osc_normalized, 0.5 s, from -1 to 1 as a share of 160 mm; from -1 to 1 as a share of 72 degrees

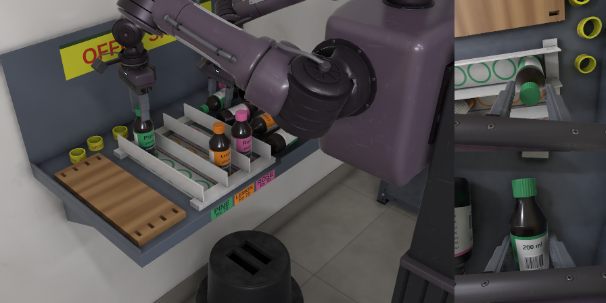R 656 -150 26, 14 1 -99, 99 10 14, 48. L 614 160 132, 0 0 -100, 97 -23 -1, 42. Base. Camera -314 784 743, 59 -58 -56, -71 -70 -2

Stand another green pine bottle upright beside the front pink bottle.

[-0.003, -0.009, 0.008, 0.000, 0.000, 0.000, 0.26, 0.000, 0.000, 0.000, 0.000, 0.000, 0.000, 0.23, 0.000, 0.000, 0.000]
